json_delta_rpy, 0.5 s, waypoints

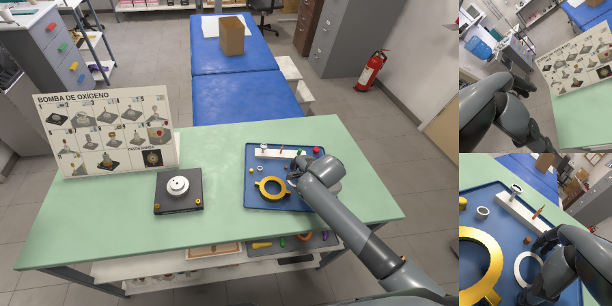R 520 -311 20, 1 0 -100, 98 -20 1, 78, tips 17 0 124, 28 94 125, 6 95 124, -13 40 67. L 358 422 455, -1 0 -100, -95 -30 1, 96, tips 17 13 122, 29 -106 123, 6 -107 125, -18 -107 121. Base. Head -8 50. Camera 126 -10 679, 63 -9 -77, -14 -99 0

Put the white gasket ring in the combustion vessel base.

{"right": {"position": {"x": 0.1, "y": 0.0, "z": 0.0}, "rotation": {"roll": 0.1, "pitch": 0.3, "yaw": 0.0}, "grip": 0.65, "thumb": {"thumb_x": 0.1, "thumb_y": 7.5, "thumb_z": 0.0}, "index": {"index_x": -0.4, "index_y": -8.3, "index_z": 0.0}, "middle": {"middle_x": 0.0, "middle_y": -9.1, "middle_z": -0.1}, "ring": {"ring_x": -0.3, "ring_y": 0.0, "ring_z": 0.1}}, "left": {"position": {"x": 0.6, "y": 0.1, "z": 0.1}}, "head": {"pan": 0.1, "tilt": 0.0}}
